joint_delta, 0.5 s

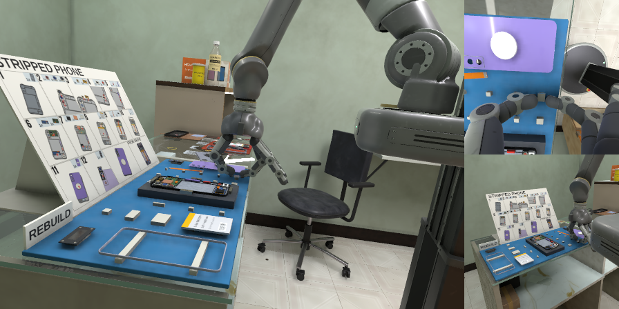R joints 25 34 31 133 -52 27 -158, 441 21 20, 1 0 -100, -96 -26 -1, 13, tips 0 -19 158, 30 125 157, 0 17 160, -30 124 157. Torso joints 906. Base. Camera 192 749 240, 34 -92 -21, -93 -37 10

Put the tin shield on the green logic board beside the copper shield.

R499500500500500500500491t500503499i500498502m500495499r500498502 B500500500
